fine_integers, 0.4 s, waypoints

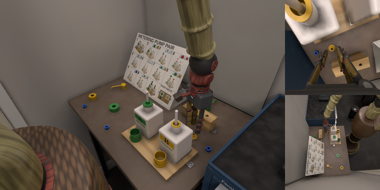R 588 132 68, 0 0 -100, 18 98 0, 36. Base. Camera 193 -232 610, 36 72 -59, 87 -49 -8
58824,13222,6792,-2902,-31269,-26,3562,0,0,0

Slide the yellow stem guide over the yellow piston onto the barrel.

58684,13048,4414,-2889,-31300,23,3562,11,-5,-1
